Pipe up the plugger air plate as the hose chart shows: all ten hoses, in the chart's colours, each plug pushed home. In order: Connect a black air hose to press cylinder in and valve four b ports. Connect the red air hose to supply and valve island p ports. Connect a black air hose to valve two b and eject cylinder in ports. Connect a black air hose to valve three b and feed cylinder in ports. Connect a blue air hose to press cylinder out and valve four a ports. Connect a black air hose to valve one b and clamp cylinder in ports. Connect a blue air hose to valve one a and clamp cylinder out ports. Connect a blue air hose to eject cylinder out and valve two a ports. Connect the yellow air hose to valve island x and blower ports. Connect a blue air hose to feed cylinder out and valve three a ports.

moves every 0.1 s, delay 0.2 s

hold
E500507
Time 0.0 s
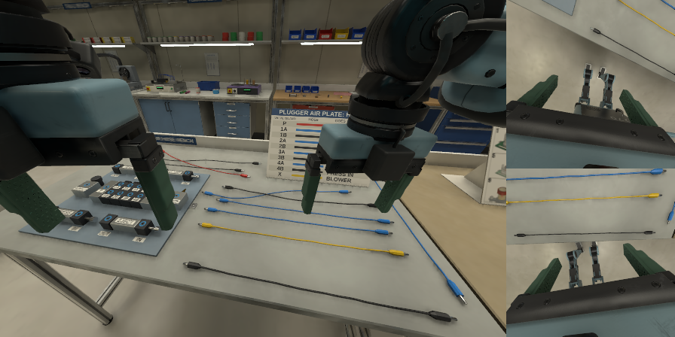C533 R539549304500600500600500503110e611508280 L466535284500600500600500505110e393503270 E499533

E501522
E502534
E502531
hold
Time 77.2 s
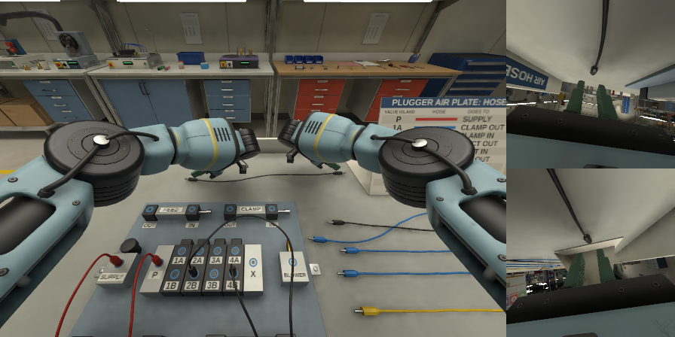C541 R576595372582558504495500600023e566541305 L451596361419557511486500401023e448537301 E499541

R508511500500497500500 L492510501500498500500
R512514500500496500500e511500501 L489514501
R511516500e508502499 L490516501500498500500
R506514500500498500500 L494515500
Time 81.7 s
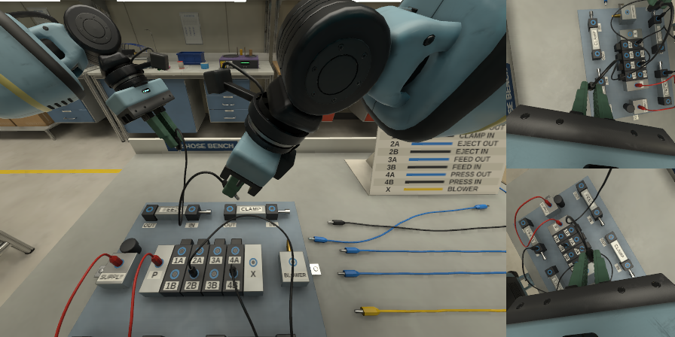C541 R491553303454588516529498596012e592510293 L457554339546588485470499405012e393527284 E499541

R492499494 L501499498e498502499
R498500499
hold
hold
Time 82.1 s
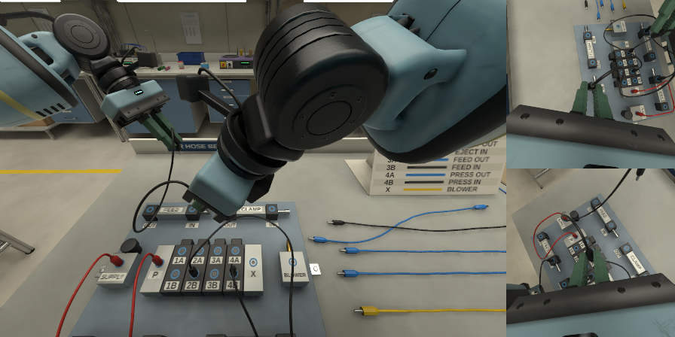C541 R482552297446582518531500595012e589509294 L457553337555582482469500405012e390529282 E499541

hold
hold
L500501499
hold
hold
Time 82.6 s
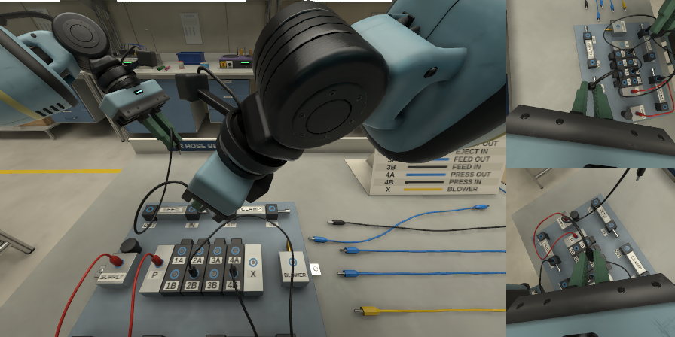C541 R482552297446582517531500595012e589509294 L457553337555582482469500405012e390529282 E499541

hold
B498500500
B489499500
B476499500
B469499500
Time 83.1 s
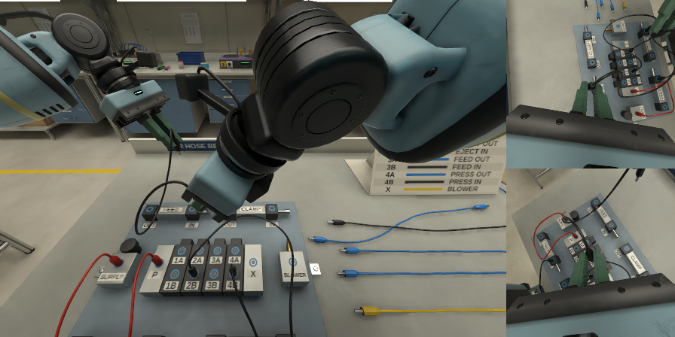C541 R482552297446582517531500595012e589509294 L457553336554582482469500405012e390529282 E499541

B472499500
B485499500
hold
hold
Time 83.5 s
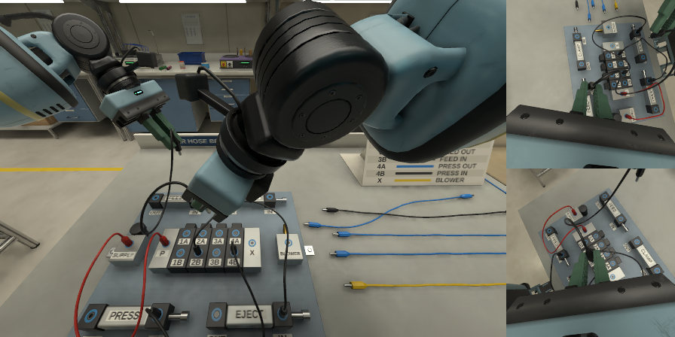C541 R482552297446582518531500595012e589510296 L457553337554582483469500405012e390529284 E499541

hold
hold
hold
hold
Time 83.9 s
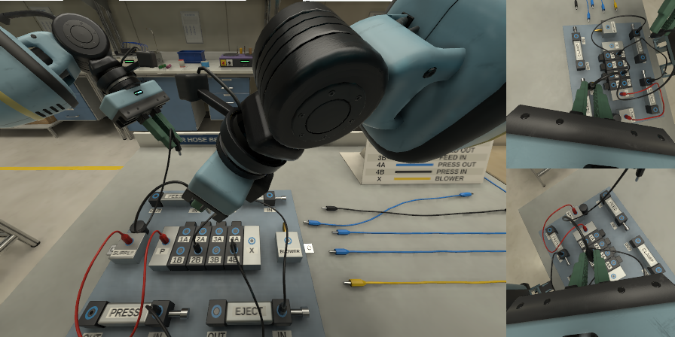C541 R482552297446582517531500595012e589509294 L457554336554582482469500405012e390529282 E499541

hold
hold
hold
hold
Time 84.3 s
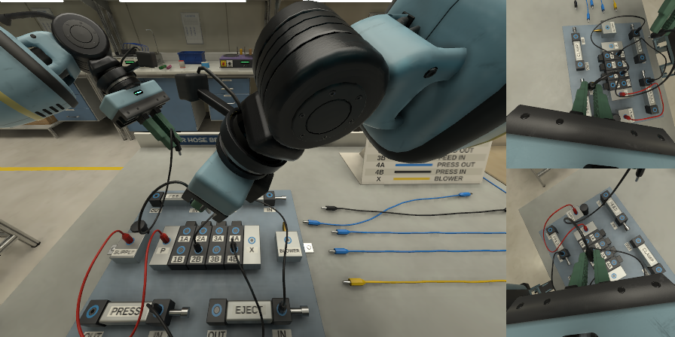C541 R482552297446582517531500595012e589509294 L457553336554582482469500405012e390529282 E499541

R500507500 L500508500
R500517501 L501517501
R500530501 L501529502
R501539501500501500500 L501538502
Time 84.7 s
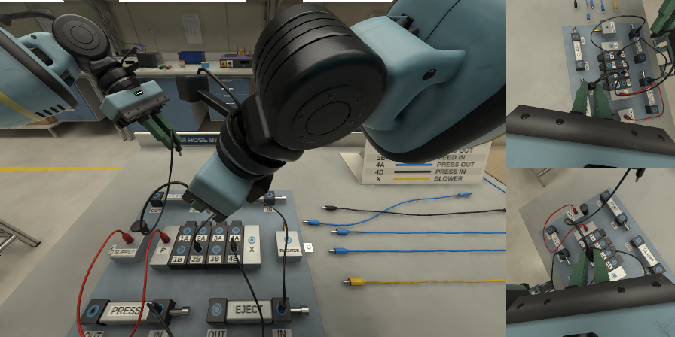C541 R482553297446582517531500595012e589510295 L457555336554582482469500405012e389530282 E499541

R501543502e499518507 L501543502e496517498
R501542501e498518507 L501542502e496515499
R501537500e497517506 L500537501
R500530500 L500531500
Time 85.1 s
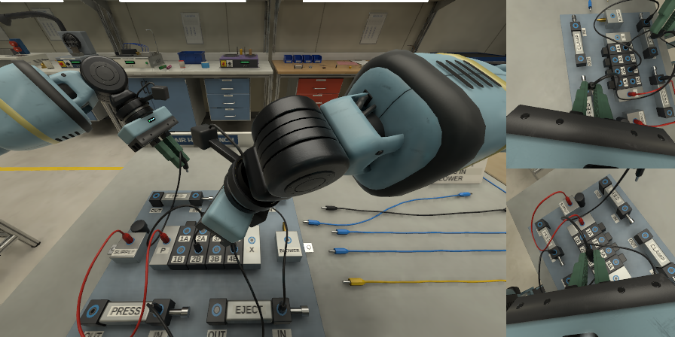C541 R482569298446582518531500595012e588517297 L458570337554582482469500405012e388537282 E499541

R500521500 L500521500
R501514500 L500513500
R501507500 L500506500
L500502500
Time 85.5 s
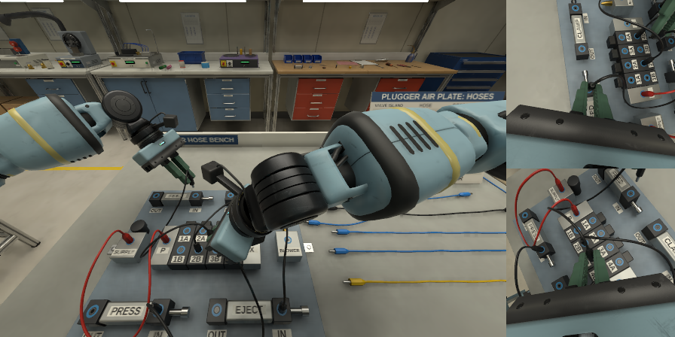C541 R482582297446582518531500595012e587524300 L458584337554582482469500405012e387542282 E499541

hold
hold
R498500501
R495502501
R493504501
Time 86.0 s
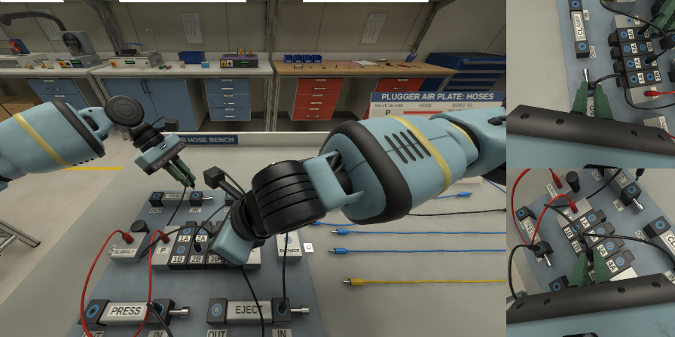C541 R483584297446582518531500595012e587525300 L458585337554582482469500405012e387543282 E499541

R492506502
R494507502
R497508501
R499507500
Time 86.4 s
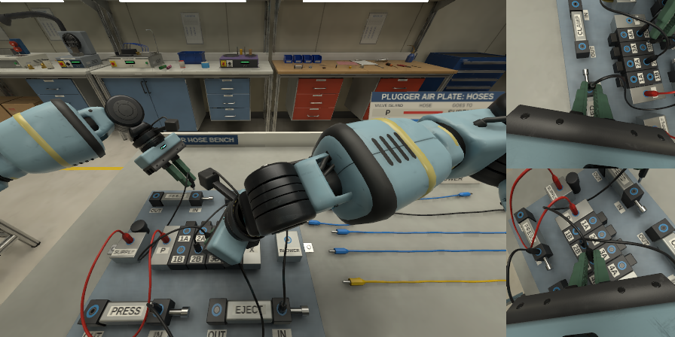C541 R480586298446582518531500595012e584526301 L458585337554582482469500405012e387543282 E499541

R500504500
R500502500
hold
hold
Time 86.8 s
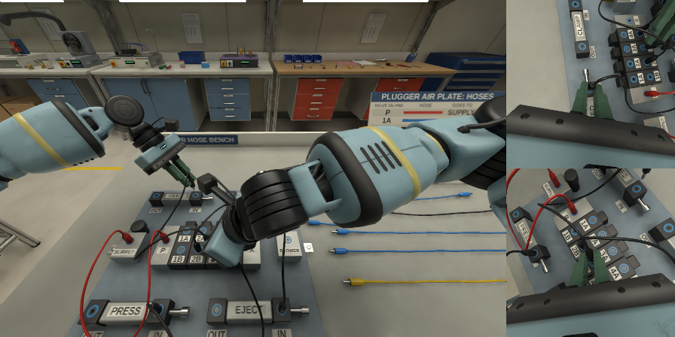C541 R479588298446582518531500595012e583528302 L458585337554582482469500405012e387543282 E499541

hold
R500501500
R500503500
R500504500
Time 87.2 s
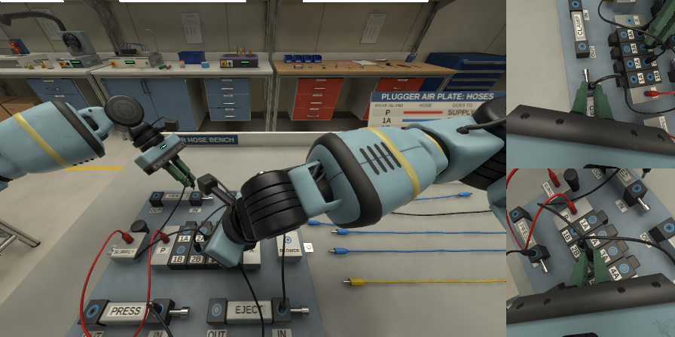C541 R479589298446582518531500595012e583528302 L458585337554582482469500405012e387543282 E499541

R500504500
R501503500
R502503499
R503502499
